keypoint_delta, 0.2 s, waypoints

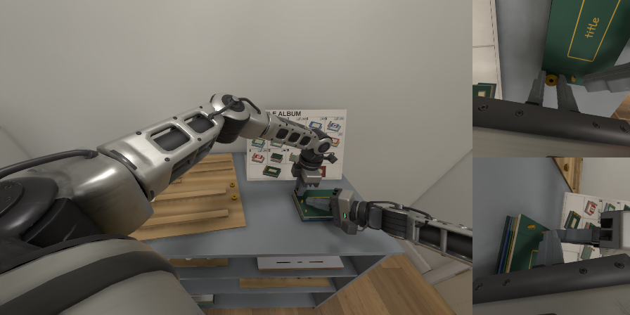R 252 441 336, -64 44 63, -31 -90 31, 0. L 234 449 395, -1 100 0, -1 0 -100, 20. Base. Camera 504, 0 60 80, 100 0 0

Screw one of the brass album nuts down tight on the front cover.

R500501500499499500499499500 L500504500501500505500500495
